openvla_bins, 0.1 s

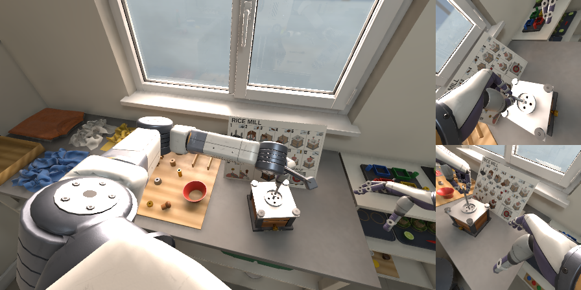R 469 191 567, -43 70 57, -17 -68 71, 96, tips 15 -12 123, 21 106 124, 4 106 125, -13 107 122, -28 104 102. L 214 128 644, 0 72 69, -68 50 -53, 0, tips 16 -38 124, 16 -56 125, 7 -45 63, -10 -43 56, -22 -42 51. Base. Camera 753, 0 -72 -69

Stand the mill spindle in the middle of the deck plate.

128 128 128 128 128 128 255 128 128 128 128 128 128 128 128 128 128 128 128 128 128 128 128 132 131 129 129 127 0 128 128 128 128 128 128 128 128 128 128 128 128 128 128 128 128 128 128
